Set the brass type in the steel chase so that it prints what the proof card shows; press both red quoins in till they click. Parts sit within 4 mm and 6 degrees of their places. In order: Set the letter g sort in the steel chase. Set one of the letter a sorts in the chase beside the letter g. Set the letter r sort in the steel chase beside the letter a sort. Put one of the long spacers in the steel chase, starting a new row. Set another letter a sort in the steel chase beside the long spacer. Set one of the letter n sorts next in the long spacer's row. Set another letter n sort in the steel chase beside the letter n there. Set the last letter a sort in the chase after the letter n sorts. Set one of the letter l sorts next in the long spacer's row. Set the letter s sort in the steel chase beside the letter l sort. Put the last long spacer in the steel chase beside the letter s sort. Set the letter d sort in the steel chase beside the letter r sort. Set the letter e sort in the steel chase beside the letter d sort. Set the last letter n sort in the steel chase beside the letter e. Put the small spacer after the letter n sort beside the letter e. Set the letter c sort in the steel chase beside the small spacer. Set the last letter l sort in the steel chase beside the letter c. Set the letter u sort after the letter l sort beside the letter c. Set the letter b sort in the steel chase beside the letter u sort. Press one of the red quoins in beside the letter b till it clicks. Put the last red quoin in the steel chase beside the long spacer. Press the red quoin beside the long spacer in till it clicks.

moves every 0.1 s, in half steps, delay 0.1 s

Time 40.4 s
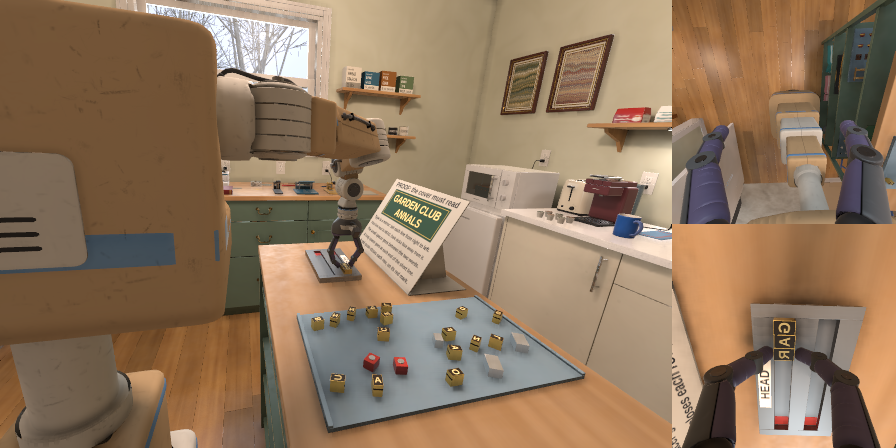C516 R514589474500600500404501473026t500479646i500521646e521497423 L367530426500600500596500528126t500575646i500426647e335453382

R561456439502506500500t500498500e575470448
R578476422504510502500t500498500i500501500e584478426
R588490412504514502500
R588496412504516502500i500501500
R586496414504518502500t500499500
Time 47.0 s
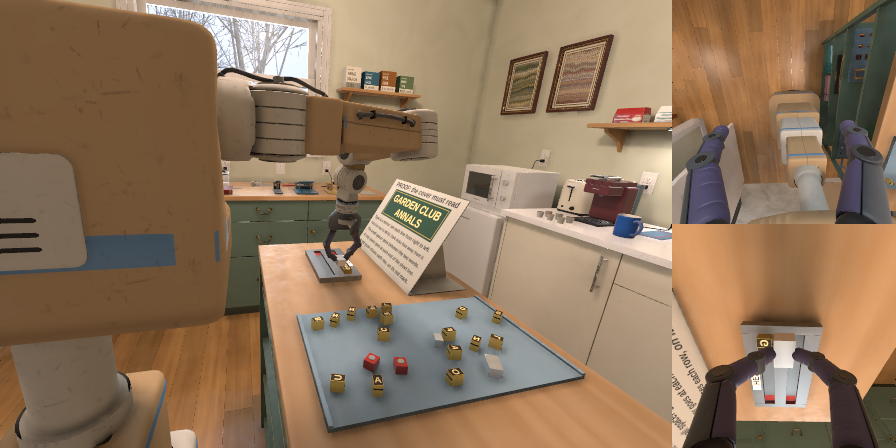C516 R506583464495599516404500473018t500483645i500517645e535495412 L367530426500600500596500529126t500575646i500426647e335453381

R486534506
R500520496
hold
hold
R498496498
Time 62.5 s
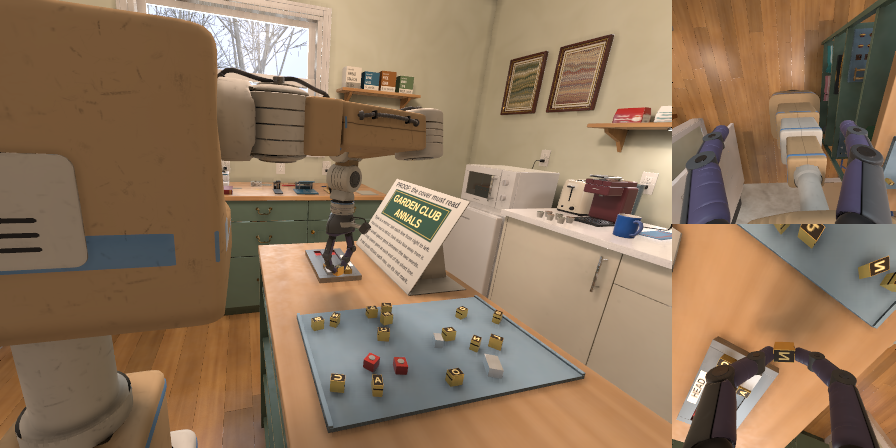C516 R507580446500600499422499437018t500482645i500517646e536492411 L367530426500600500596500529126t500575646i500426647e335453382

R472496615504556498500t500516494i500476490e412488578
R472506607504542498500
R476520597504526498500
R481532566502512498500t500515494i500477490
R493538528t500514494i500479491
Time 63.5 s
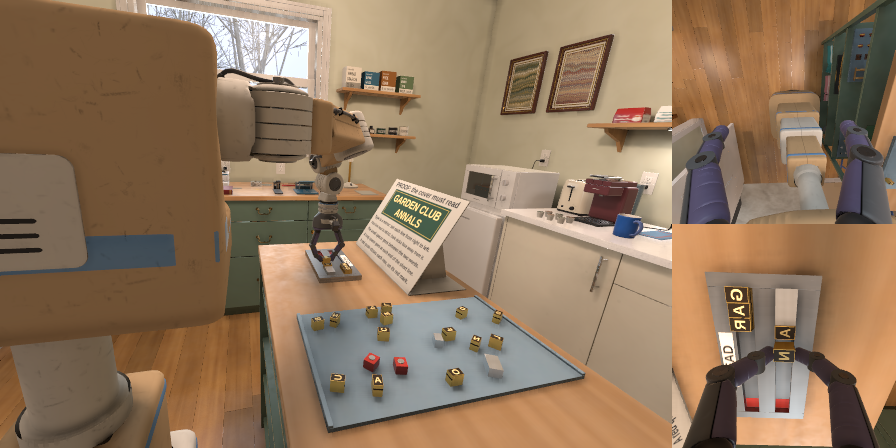C516 R500589478501600500404501473018t500482645i500517646e510496429 L367530426500600500596500528126t500575646i500426647e335453382

hold
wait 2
R500496494
hold
R498496494
hold
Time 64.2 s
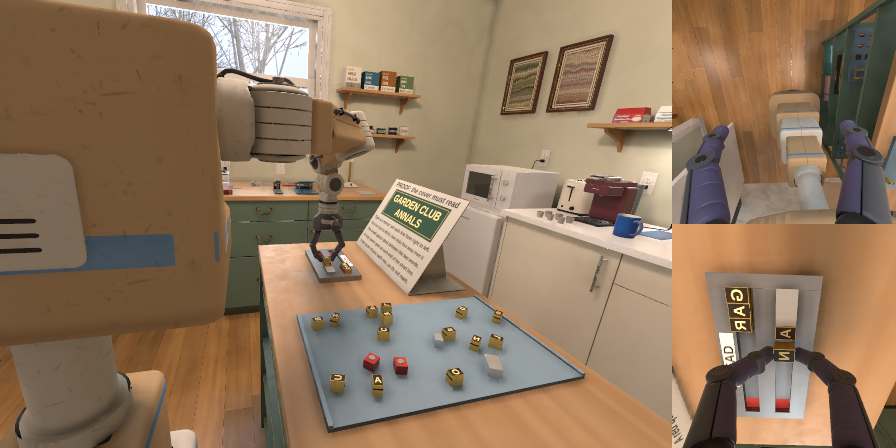C516 R500589477501600500404501473018t500482645i500517646e511496429 L367530426500600500596500528126t500575646i500426647e335453382

hold
R500498494
R500500492498500502500
R500504492
R500504494
R498506492
R498506492
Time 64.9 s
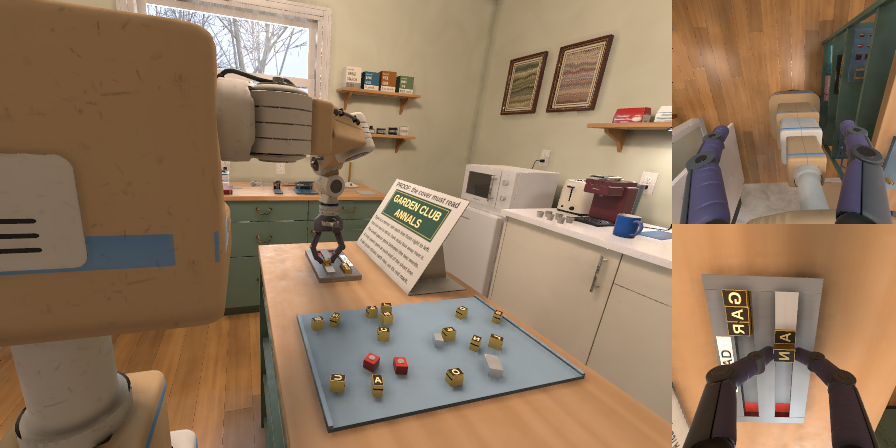C516 R500591477500600499404500473018t500482645i500517646e511498429 L367530426500600500596500528126t500575646i500426647e335453382

R500504492
R500498492
R500496492
hold
hold
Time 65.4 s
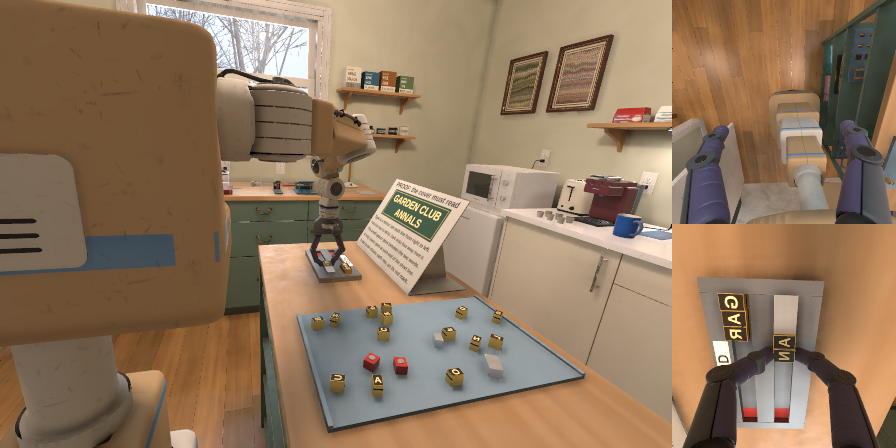C516 R500592476500600499404500473018t500482645i500517646e511498428 L367530426500600500596500529126t500575646i500426647e335453382

R500498494t500506498i500491497
Rt500501500i500499500
Rt500498500i500502500
R498492496t500496500i500504500
R500476494t500494500i500506500
R504456490i500506500
R525450465500496500500i500504500
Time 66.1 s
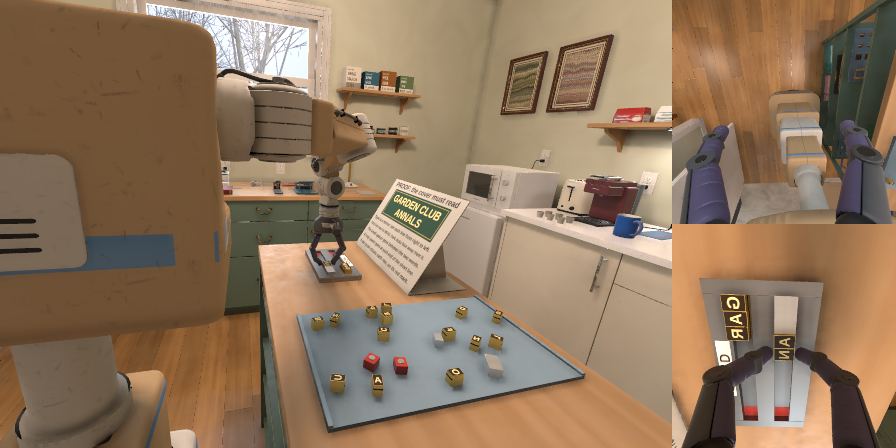C516 R501588475500600499404500473031t500476646i500523646e514495427 L367530426500600500596500528126t500575646i500426647e335453382

R551456437500492500500i500501500
R568472419500486500500
R578488408500482500500
R580494406498478500500
R578496408498478500500
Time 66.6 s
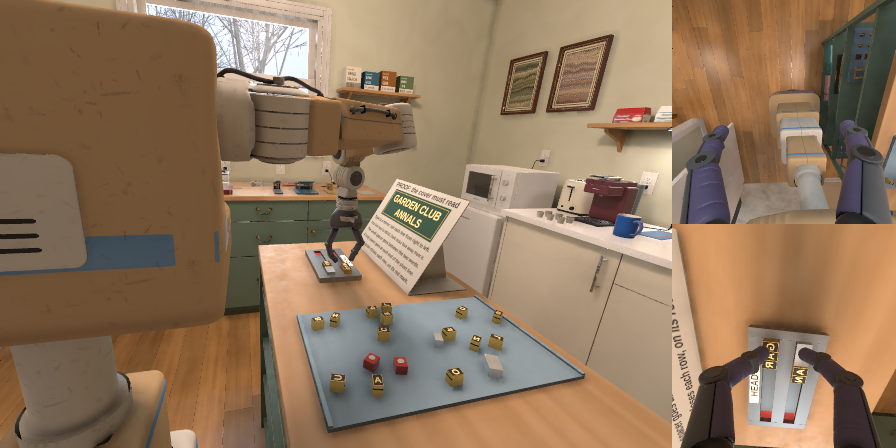C516 R517582457500600500408500461033t500475646i500525646e538492409 L367530426500600500596500528126t500575646i500426647e335453382

R576498408500478500500
R576498408500478500500
R578496408498478500500
R580498406498476500500
R576498408500476500500
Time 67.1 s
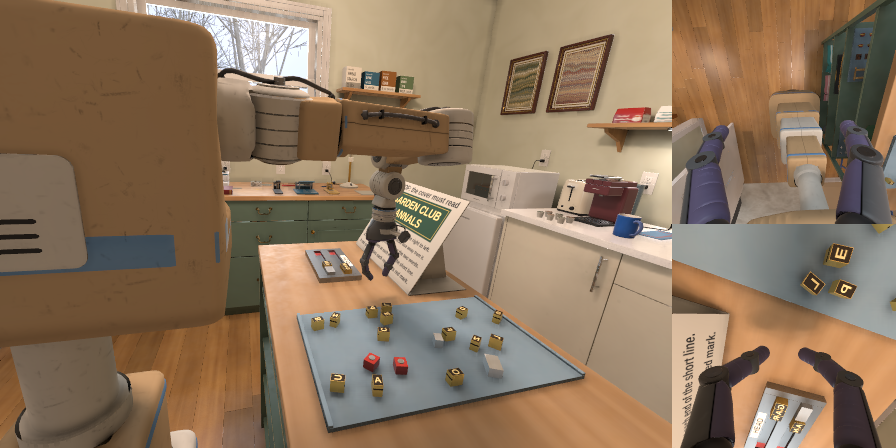C516 R540582432500600500418500442033t500475646i500525646e553496381 L367530426500600500596500528126t500575646i500426647e335453382

R576498408500478500500e518496410
R578498408498478500500e510470420
R578496408498478498500e503452432
R580494408500478498500e499454434
R578496412502480498500
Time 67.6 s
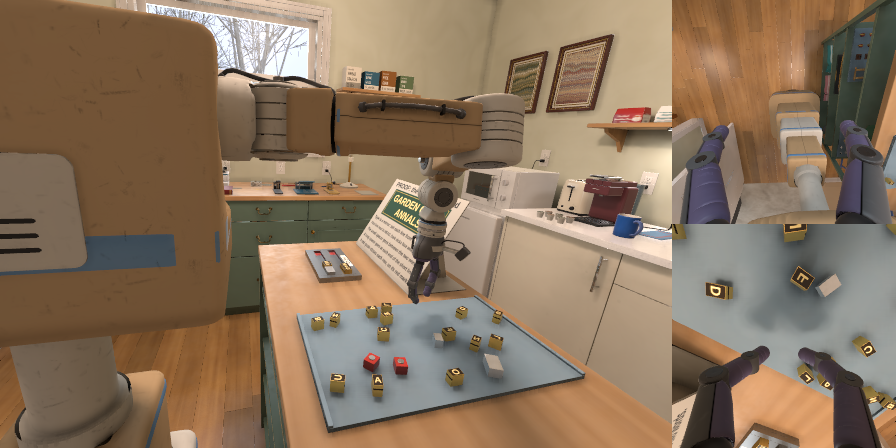C516 R561582407500600500433499426033t500475646i500525646e555489358 L367530426500600500596500528126t500575646i500426647e335453382

R576498412502482500500
R566500423500488500500
R551504439500494498500
R531508461
R514504482
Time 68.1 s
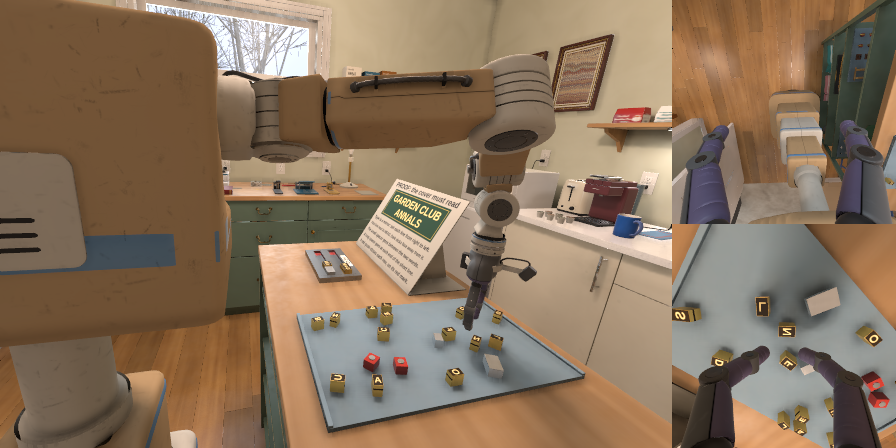C516 R579583388500600500442500419033t500475646i500525646e554485349 L367530426500600500596500529126t500575646i500426647e335453382

hold
R498496496
hold
R498500498
R498512500
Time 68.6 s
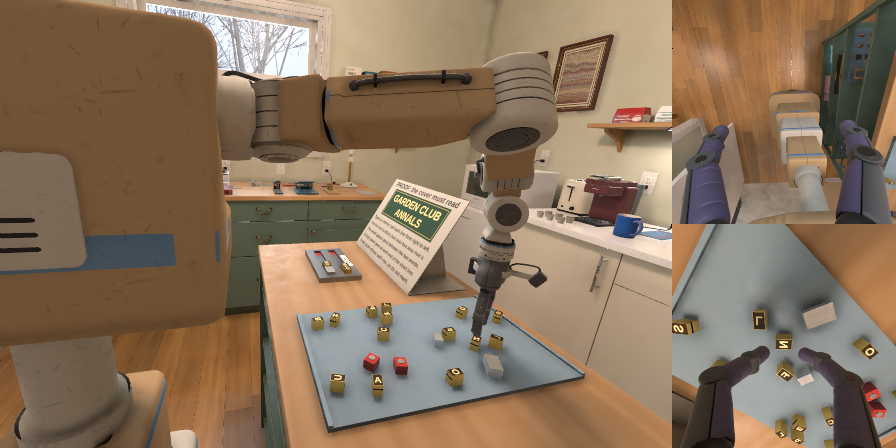C516 R581584387500600500442500419033t500475646i500525646e554485348 L367530426500600500596500528126t500575646i500426647e335453382

R496524500
R496530500
R498526498t500504500i500495500
R498518496e502516506
R498510498t500504500i500495500e502512504
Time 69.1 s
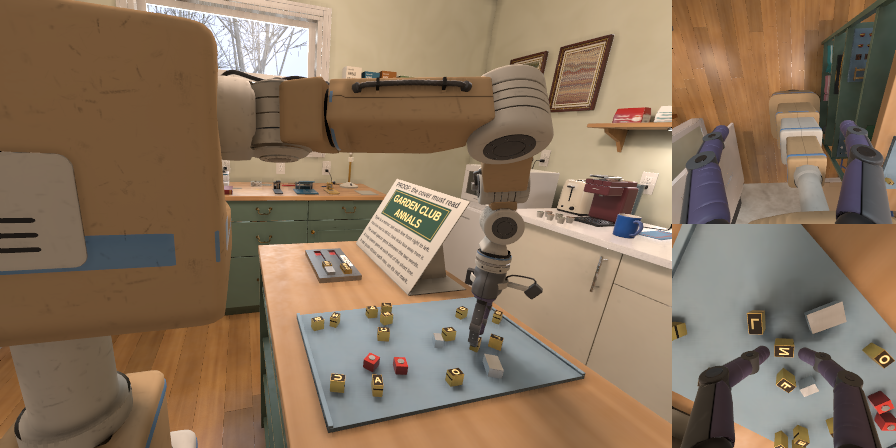C516 R580591387500600500442500419029t500477646i500523647e554489350 L367530426500600500596500528126t500575646i500426647e335453382

R498504498t500504500i500495500e502506504
Ri500496499e500504508
Rt500511496i500483493
Rt500518492i500472487
Rt500518492i500473487
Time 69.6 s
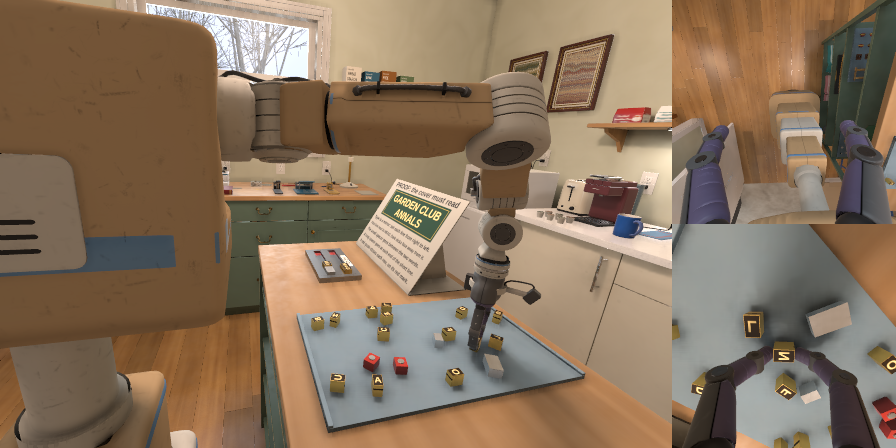C516 R580592387500600500442500419019t500481645i500517646e554490351 L367530426500600500596500529126t500575646i500426647e335454382

Rt500518492
Ri500474488
Ri500475489
R498496498
R498496500t500517493
hold
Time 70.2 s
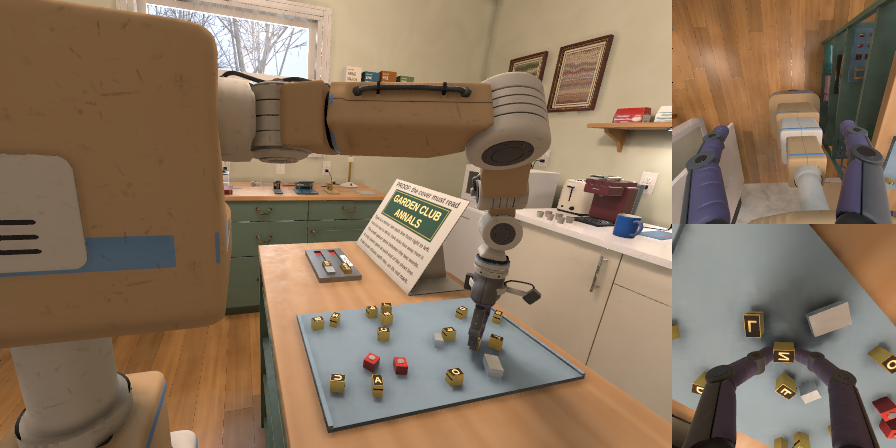C516 R580593387500600500442500419018t500482645i500517646e554490351 L367530426500600500596500529126t500575646i500426647e335454382

R498496498
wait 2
R498474498t500516493i500476489
R494454502
R476444521500502500500
R457442545500506500500
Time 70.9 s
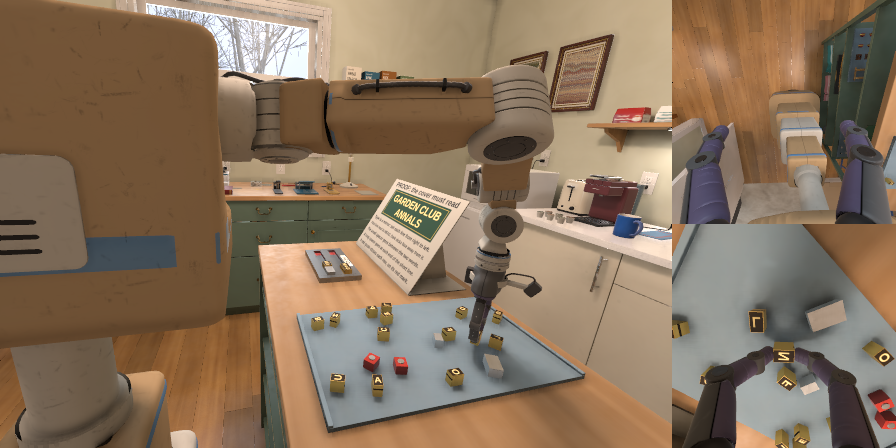C516 R578585389500600500441501419018t500482645i500517646e554486349 L367530426500600500596500529126t500575646i500426647e335454382

R437460569500510500500
R424482586500516502500
R420496590500520502500
R420498590500522502500
R420496588500522502500
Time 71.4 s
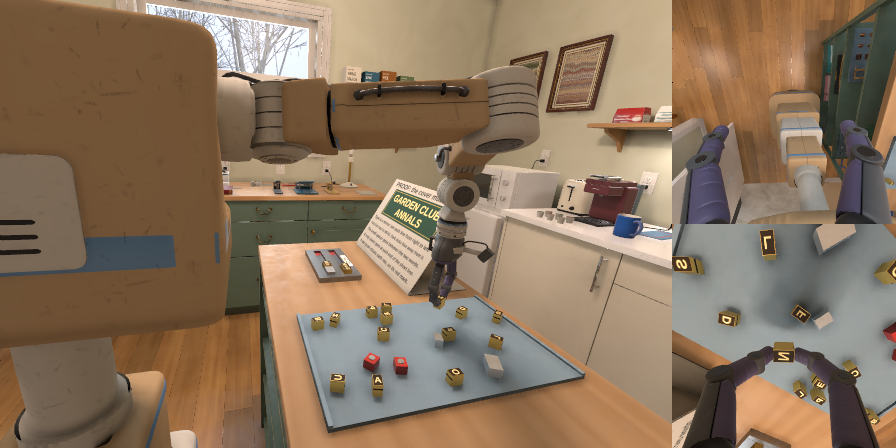C516 R561580410500600500431500428018t500482645i500517646e555488363 L367530426500600500596500528126t500575646i500426647e335454382

R420496586500520500500
R420496588500520500500
R420496588500522502500
R420496588500522502500
R418496590502522500500
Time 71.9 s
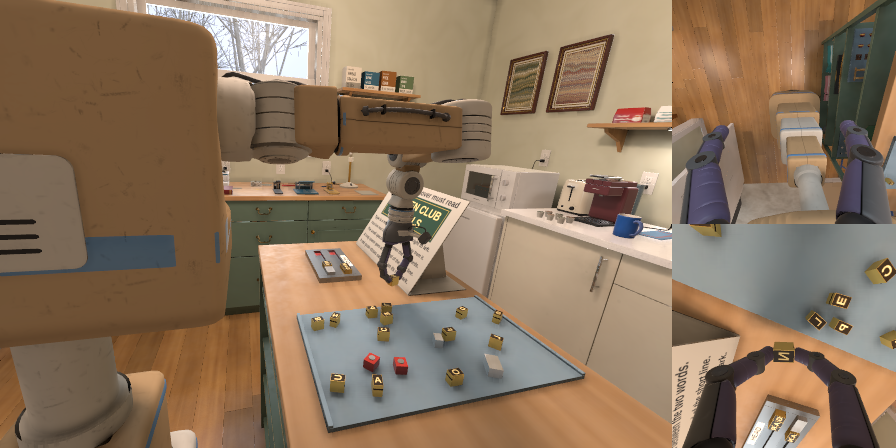C516 R539580434499600500418499443018t500482645i500517646e550495388 L367530426500600500596500528126t500575646i500426647e335453382

R420498588502522500500e450520601
R420498586500522500500e440506595
R420496586500522500500e428494600
R422494588502522498500e418482594
R420496588502520500500e406474590
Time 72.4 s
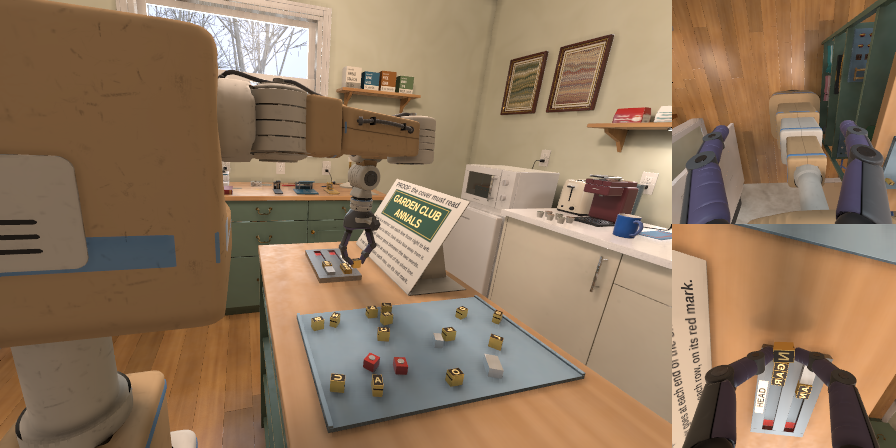C516 R517580460499600499407499462018t500482645i500517646e532495415 L367530426500600500596500529126t500575646i500426647e335453382

R422498586502516500500e392476580
R432512577502510498500e385496570
R443526563e389520554
R467534535e425532530
R486536508504500500500e466532515
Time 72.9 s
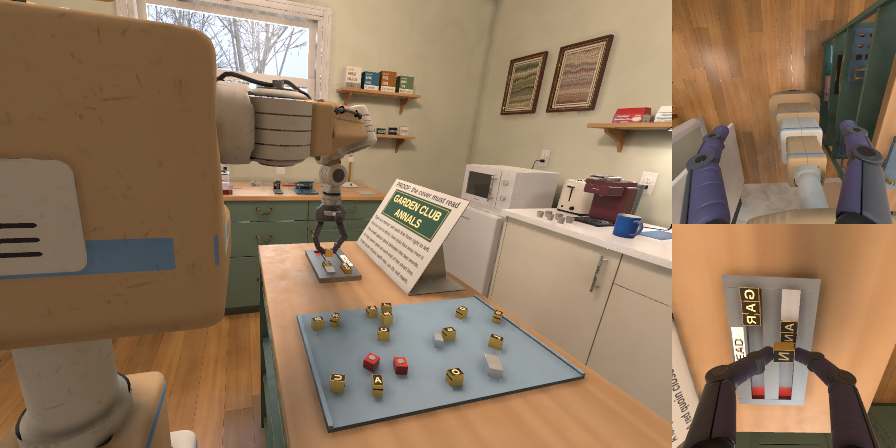C516 R499585481499600500404499472018t500482645i500517646e506495431 L367530426500600500596500528126t500575646i500426647e336454381

R500524494e490520504
Re494508504
R498498494500500500500
hold
hold
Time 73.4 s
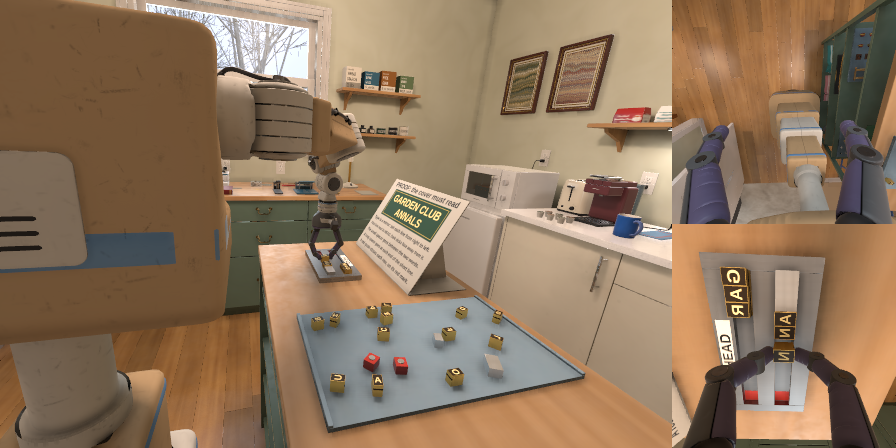C516 R498589482499600500404499472018t500482645i500517646e505498431 L367530426500600500596500529126t500575646i500426647e335453382

hold
R500496494
R500496492
R500496490
hold
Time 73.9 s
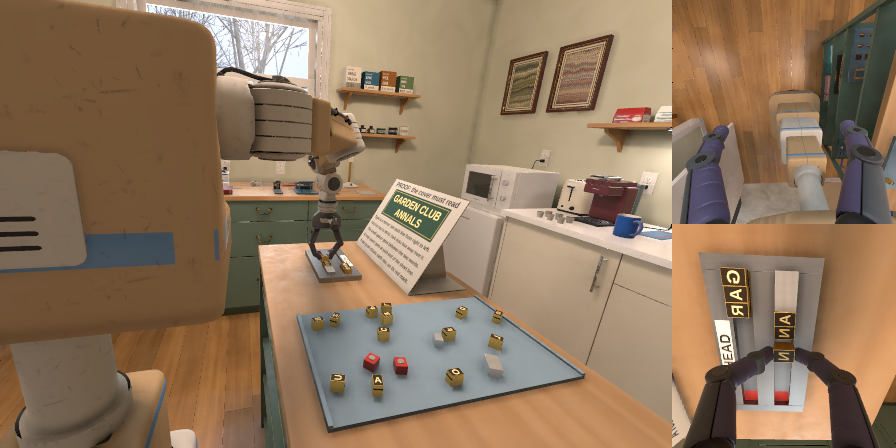C516 R498589481499600501404500472018t500482645i500517646e506498431 L367530426500600500596500528126t500575646i500426647e335453382

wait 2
R500498494
R500502492498500500500
R500504492
R498504492
R498506492
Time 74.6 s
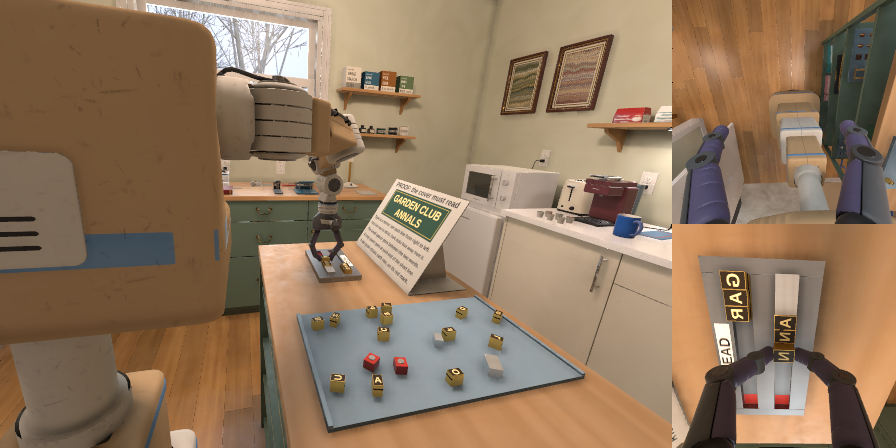C516 R499591481499600500404499472018t500482645i500517646e505499431 L367530426500600500596500529126t500575646i500426647e335453382

R500506490
R500502490
R500498492
hold
hold
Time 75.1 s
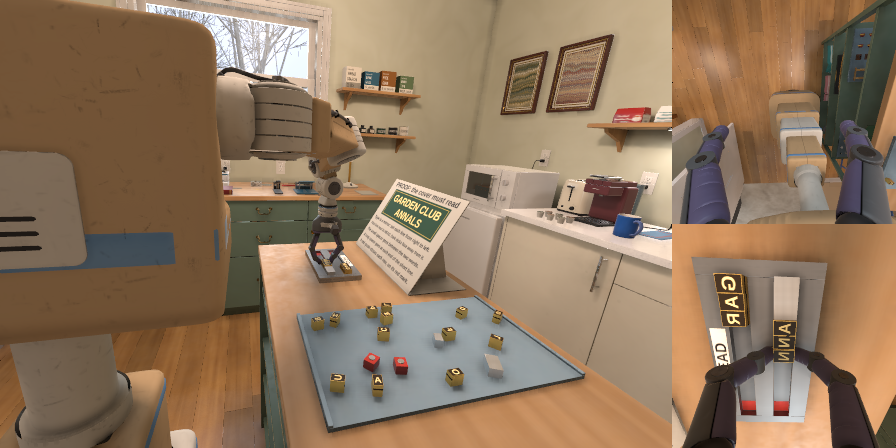C516 R499592480499600500404499472018t500482645i500517646e506499430 L367530426500600500596500528126t500575646i500426647e335453382

R498498494t500509497i500487496
Rt500501500i500499500
Rt500498500i500502500
R500492494t500496500i500504500
R500474492t500496500
R502454484
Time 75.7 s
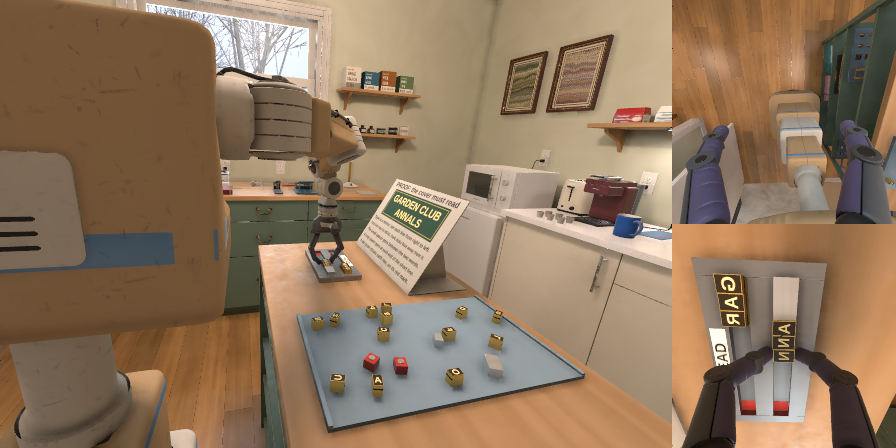C516 R499592480499600499404499472025t500479645i500520646e507498430 L367530426500600500596500528126t500575646i500426647e335453382

R507450450502494500500i500503500
R516458414504484500500t500499500
R524472387506474502500t500498500i500503500
R525488375506464504500
R525496373506458506500
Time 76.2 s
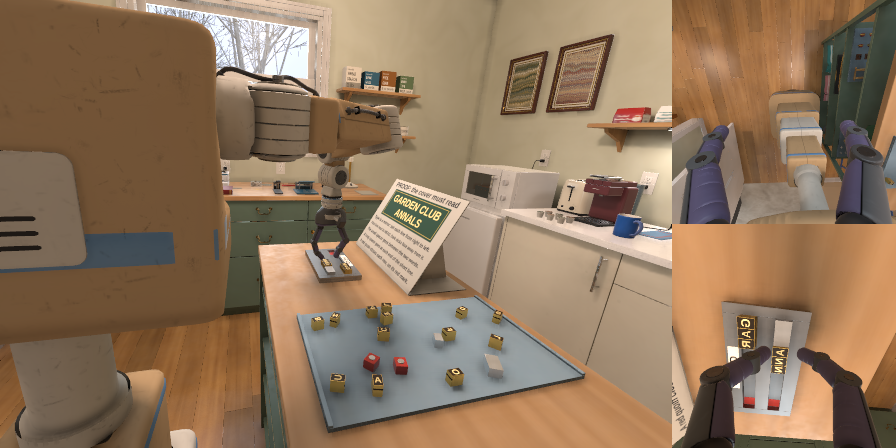C516 R504582457498600505411501455032t500476645i500524646e534493413 L367530426500600500596500528126t500575646i500426647e335453382

R525498371506458506500
R525498371504458506500
R525498371504456508500
R525498371504456510500e547520361
R525500371504456508500e533526353
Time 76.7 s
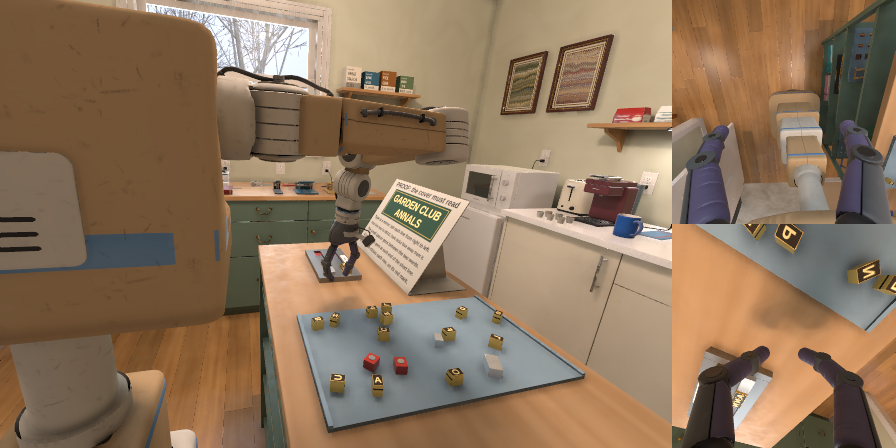C516 R511582426491599509432501426033t500475645i500524646e553496380 L367530426500600500596500528126t500575646i500426647e335453382

R525500369504456510500e517512346
R525498371502456510500e499492348
R527498371502456508500
R525498373502456510500e467468365
R527498375502458510500e457456379
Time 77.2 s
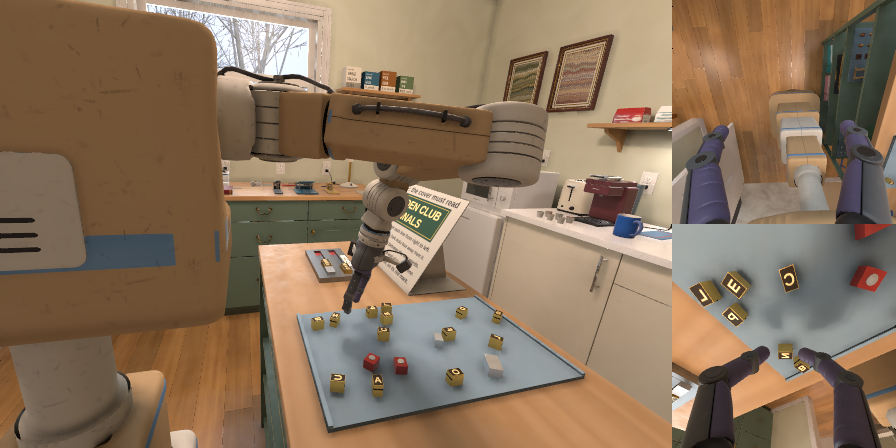C516 R518582392479597507468500405033t500475645i500524646e551494337 L367530426500600500596500529126t500575646i500426647e335453382

R527498377502460510500e454438405
R525500379500466508500e457426435
R524500389500474506500e465414469
R518504416500484504500e482422500
R513508442500494500500e492450510
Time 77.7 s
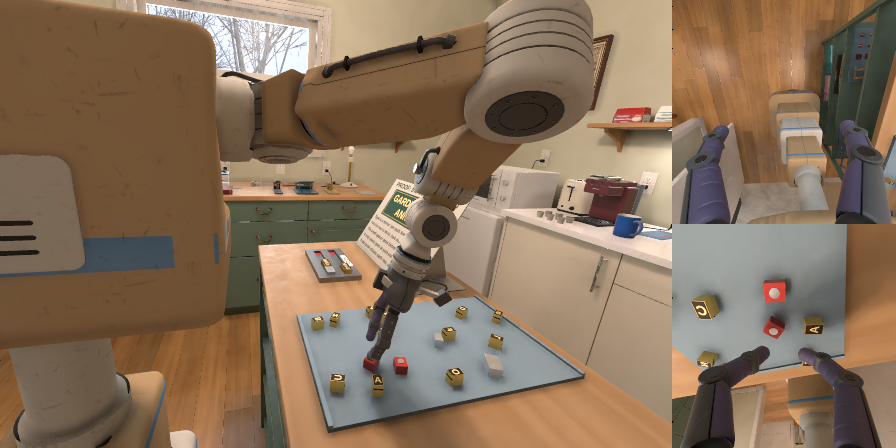C516 R525583360470595501498500400033t500475645i500524646e541475322 L367530426500600500596500529126t500575646i500426647e336454382

R505504470e496478506
Re498494502
R498498496
hold
hold
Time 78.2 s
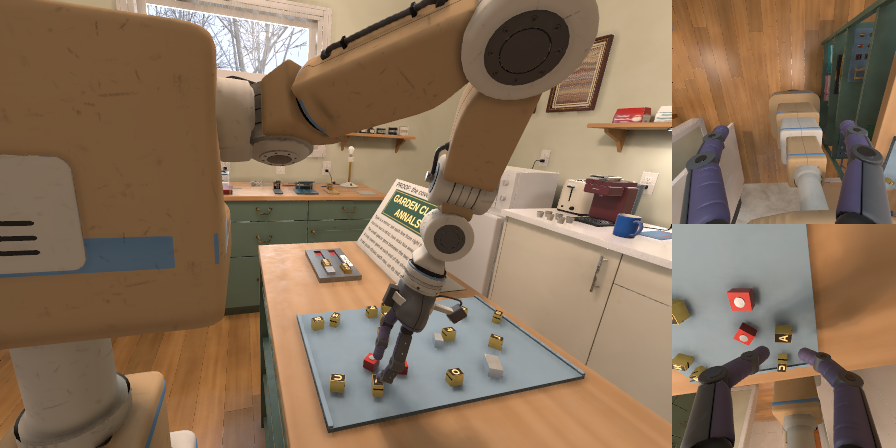C516 R526584355471596500499500400033t500475645i500524646e540472323 L367530426500600500596500528126t500575646i500426647e336454382

hold
R498498500
R498498502
hold
hold
R498512496e510504514
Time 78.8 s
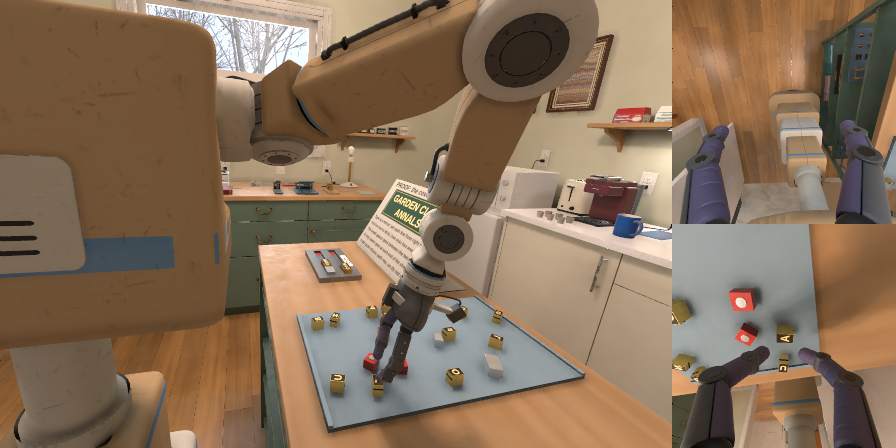C516 R526584356471596500499500400033t500475645i500524646e541472323 L367530426500600500596500529126t500575646i500426647e336454382

R498526496e519508524
R498530496e521512528
R500526498t500504500i500496500e519510528
R500518498e515506524
R498512496i500496500e513500524
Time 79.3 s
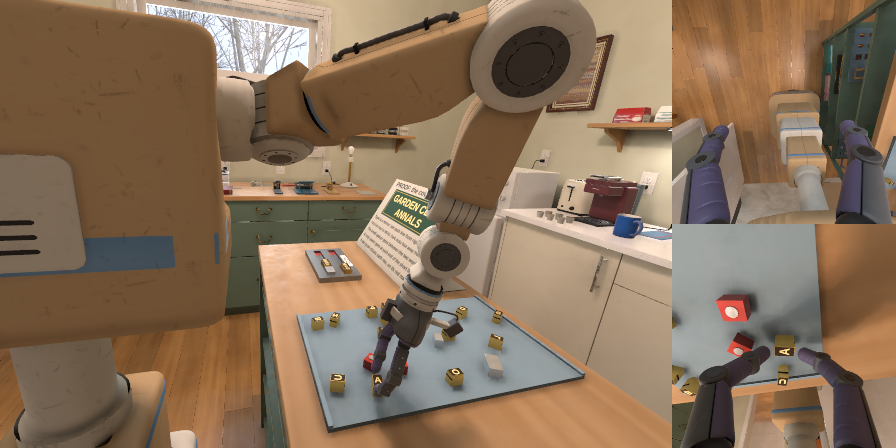C516 R526592356470595500499500400027t500478645i500522646e545474330 L367530426500600500596500528126t500575646i500426647e336454382

R498504496t500504500i500496500e508498518
Rt500504501i500496501e504498512
Rt500502500i500496499
R498498498t500512495i500480492
Rt500522489i500467482
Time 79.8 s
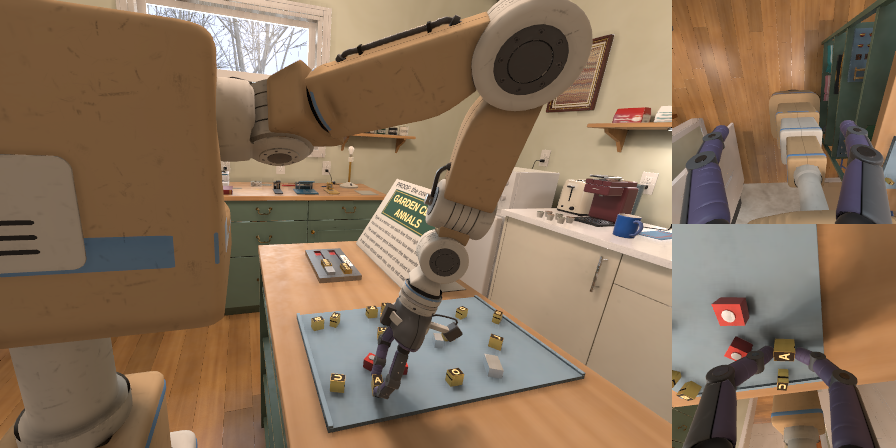C516 R526592355471596500499500400020t500481646i500518646e546474333 L367530426500600500596500529126t500575646i500426647e336454382

Rt500520490i500471485
R498494498t500518492i500473487
R498474498i500474488e496472512
R498452502i500473488e491446524
R493444534500504500500e495440546
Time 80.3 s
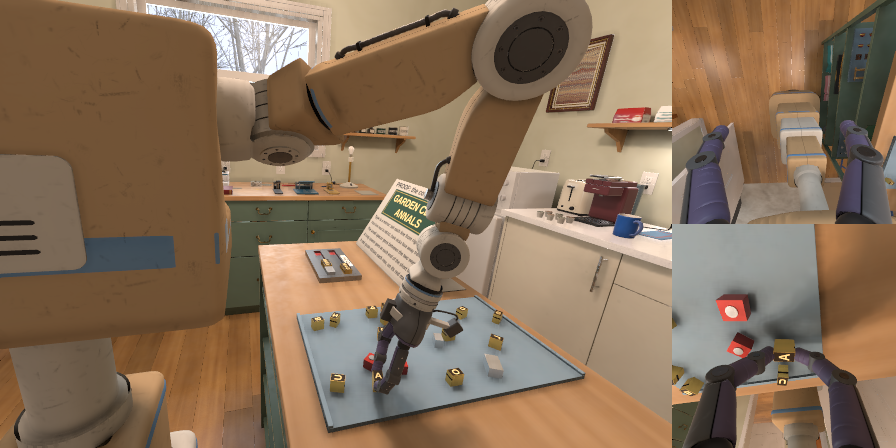C516 R526587356471596500499500400018t500483645i500517646e545468335 L367530426500600500596500528126t500575646i500426647e336454382

R482446570502512500500t500517493e497456552
R476466599502522500500e509488548
R474488613500532502500i500474488e523518548
R473496619500538502500e527534551
R471496623502542500500t500516493i500476489
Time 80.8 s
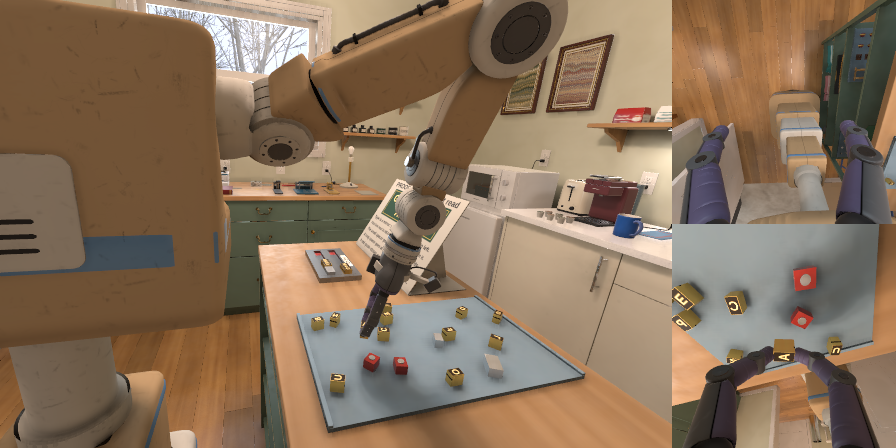C516 R520580383471595506476499403018t500483645i500517646e549466349 L367530426500600500596500528126t500575646i500426647e336454382

R471496621502542498500t500515494
R473496617502542500500i500477490
R473496617502542500500
R471496623502542500500
R471498621502542500500
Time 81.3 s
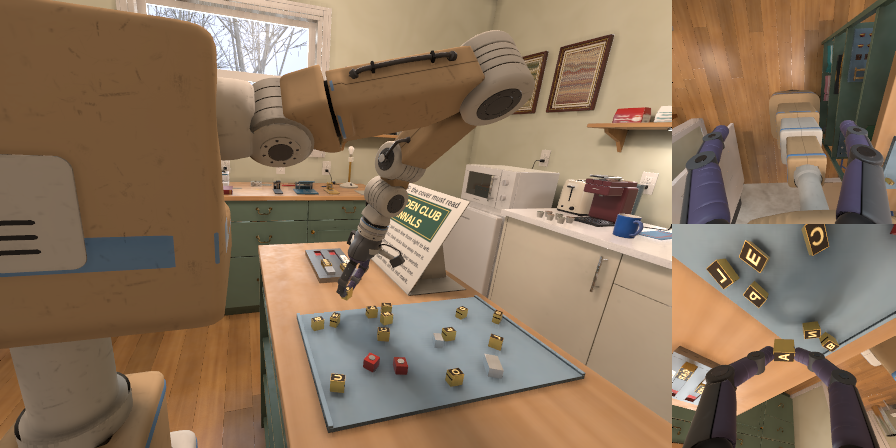C516 R512580417476595517441500419018t500482645i500517646e553479369 L367530426500600500596500528126t500575646i500426647e335454382

R473498619502542500500
R471496621502542498500
R471494617500542498500
R471496619502542498500
R471496621502542498500e446562599
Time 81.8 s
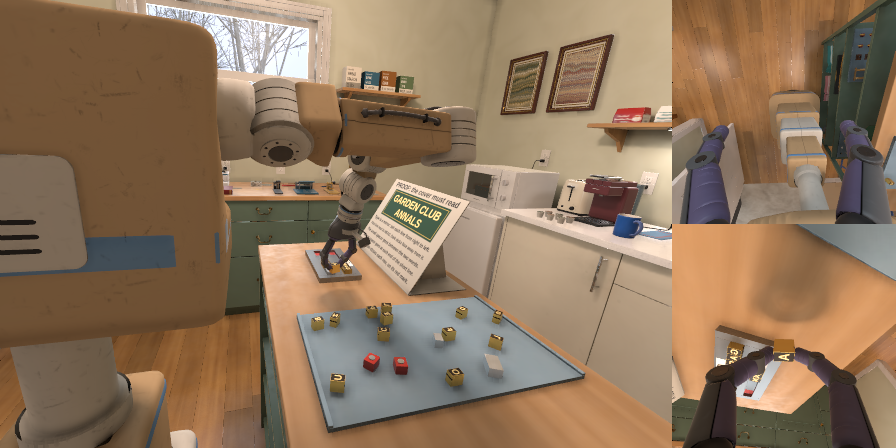C516 R505580451484595526414500448018t500482645i500517646e548499393 L367530426500600500596500528126t500575646i500426647e335453382

R471496623502540498500e432548601
R473498619502532498500e424538594
R474512607502522498500i500478490e422532582
R480526592502512498500e423522570
R489536556502506496500
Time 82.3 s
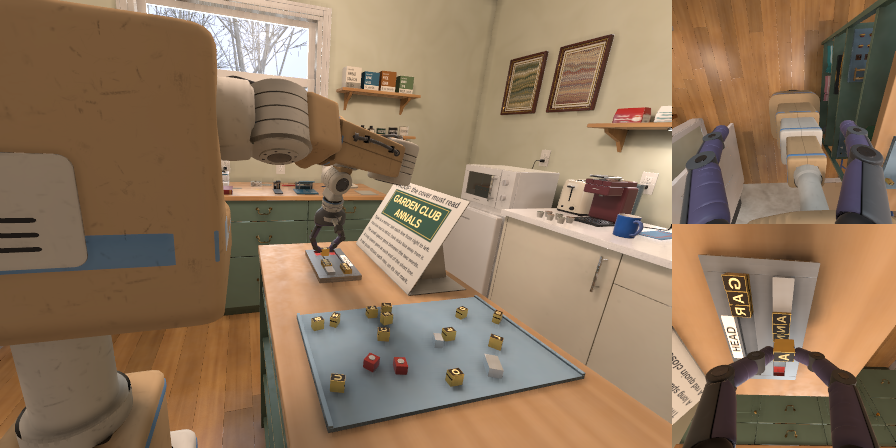C516 R497584482491596528404499472018t500482645i500517646e529509416 L367530426500600500596500529126t500575646i500426647e335453382

R498538518
R504522498
R504506494
R500498496502500500500
hold
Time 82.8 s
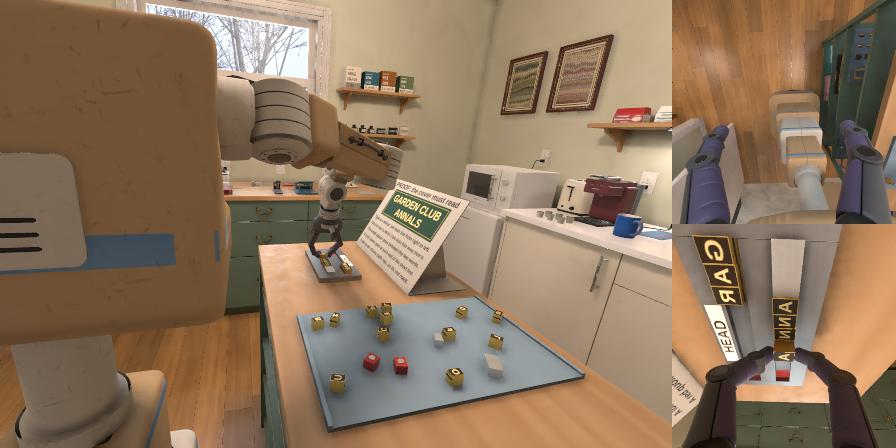C516 R497589485492595529404500473018t500482645i500517646e526511417 L367530426500600500596500529126t500575646i500426647e335453382

R500496498
R500498498
R500500496500498502500
R500502494
R500504494498500500500
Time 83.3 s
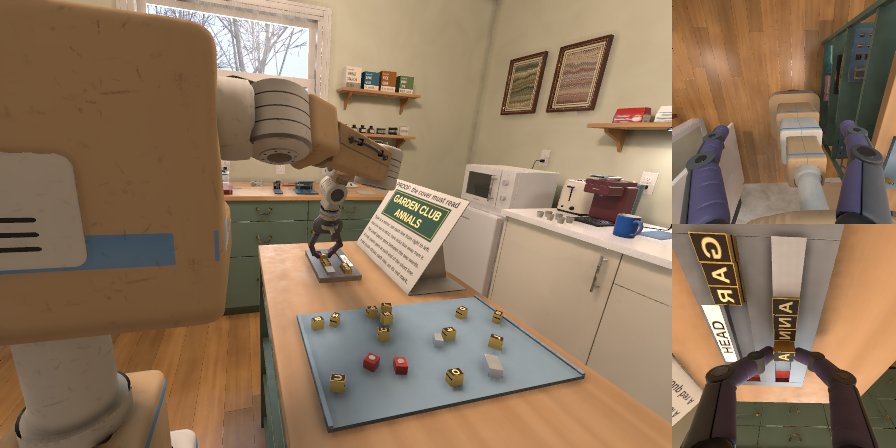C516 R497590485491595529404499472018t500482645i500517646e526511417 L367530426500600500596500529126t500575646i500426647e335453382

R500506494
R500506494
R500504492
R500500492
hold
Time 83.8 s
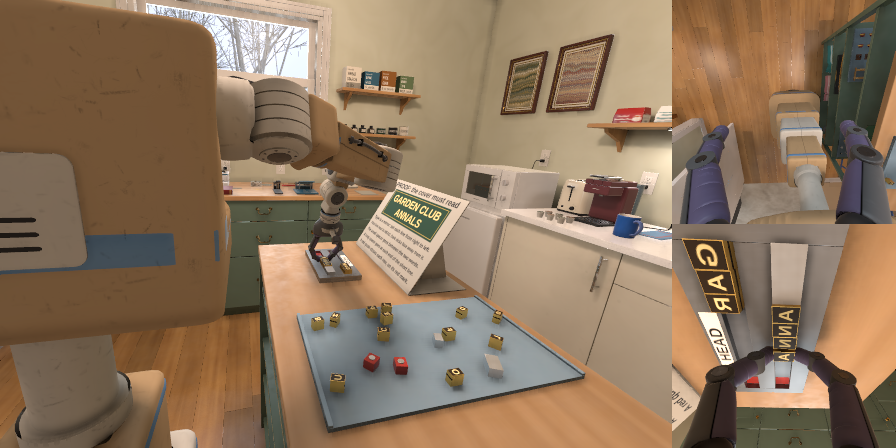C516 R498592484491596528404499472018t500482645i500517646e526512417 L367530426500600500596500529126t500575646i500426647e335453382

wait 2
Rt500508497i500488496
Rt500499500i500499500
Rt500498500i500502500
R500494496t500496500i500504500
R500476496t500496500i500504500
R504456492502498500500i500503500
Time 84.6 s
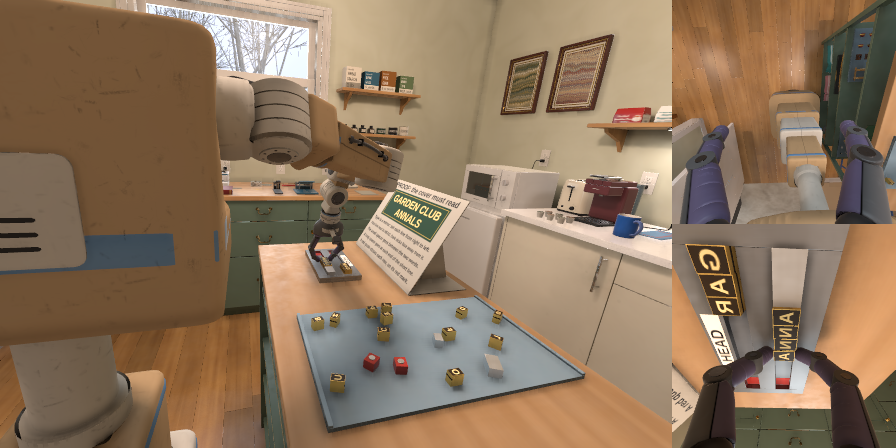C516 R498590484491596528404499473026t500478645i500521646e527511417 L367530426500600500596500528126t500575646i500426647e335453382

R527452467500490500500i500503500
R555456441498478500500t500499500
R574472422498458500500t500499500
R584488412496442498500t500498501
R586494412496434498500
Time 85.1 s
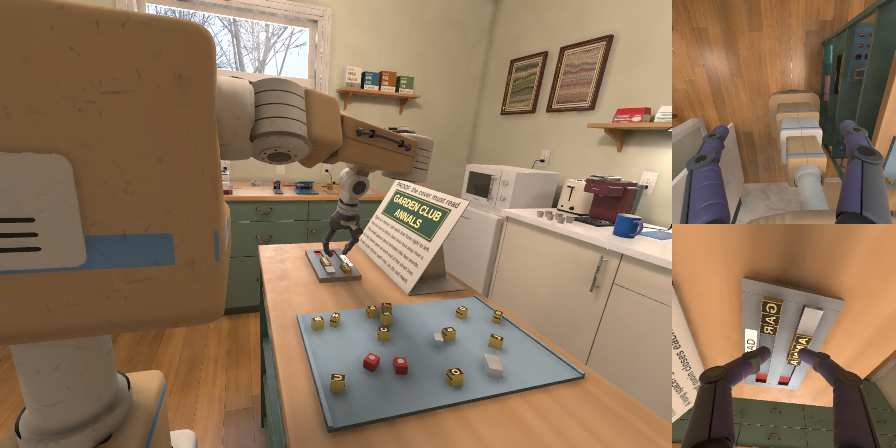C516 R513582468485596524416500446031t500476645i500524646e542503403 L367530426500600500596500528126t500575646i500426647e335453382

R586496412496432498500i500501500
R586498412496432498500
R584498414498432498500
R584496412498432496500
R586496412498430496500
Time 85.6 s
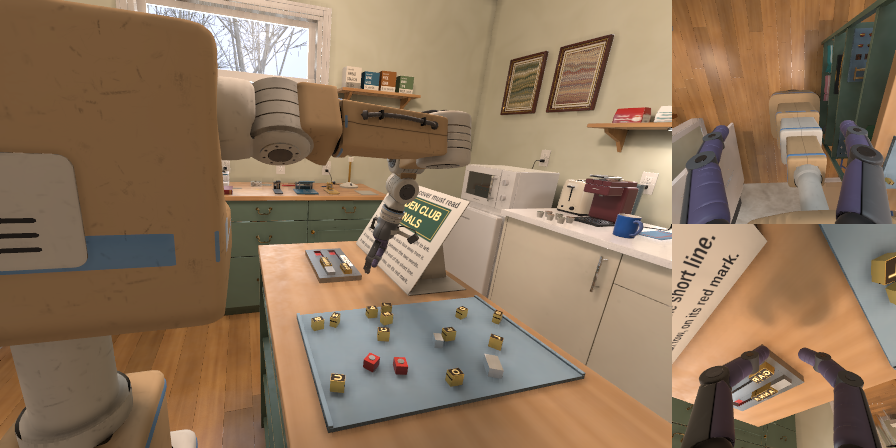C516 R537582445477597509465500406033t500475646i500525646e550495388 L367530426500600500596500528126t500575646i500426647e335453382

R584496412498430496500
R584496412500430496500
R580498414500432496500
R582498410500432494500
R582496412502432494500
